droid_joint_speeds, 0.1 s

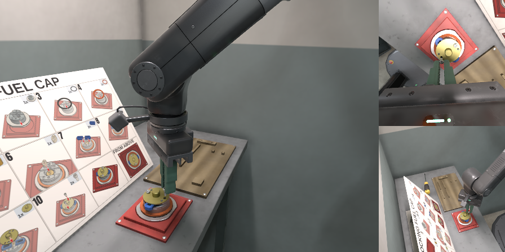R joints -23 44 87 0 48 -37, 549 140 64, 0 0 -100, 87 -49 0, 8. Torso joints 469. Base. Camera 295 455 344, 51 -78 -35, -83 -56 2

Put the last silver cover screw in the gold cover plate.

[0.00, 0.03, 0.00, 0.00, -0.03, 0.00, 0.93, 0.000, 0.000, 0.000, 0.00]
